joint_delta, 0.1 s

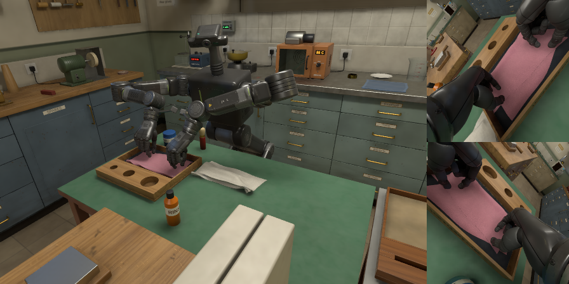R joints 104 34 -88 116 -120 78 -109, 505 -53 24, 0 0 -100, 97 25 0, 6, tips 15 31 125, 16 62 126, 6 43 74, -10 40 66, -21 39 59. L joints -49 141 59 116 72 -50 64, 519 110 24, 0 1 -100, -93 36 0, 6, tips 14 -32 124, 15 -62 125, 6 -43 74, -10 -40 66, -22 -40 59. Torso joints 169. Base. Camera 1165 741 556, -73 -52 -45, -56 83 -5

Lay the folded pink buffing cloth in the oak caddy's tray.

R496521501496511469449499t499501500i500500500m500500500r500500500l501500500 L503513503520482473568501t501501500i500500501m500500500r500500500l500500499 B500500500
